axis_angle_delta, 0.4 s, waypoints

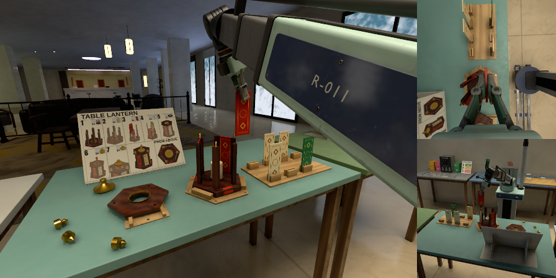R 644 -182 334, 1 -42 -91, -100 0 0, 3. Camera 102 209 365, 87 -42 -26, -43 -90 -2

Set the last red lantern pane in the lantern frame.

position: -1.8 7.7 0.6; rotation: 0.71 0.23 0.67 0.4; gripper: 0.0
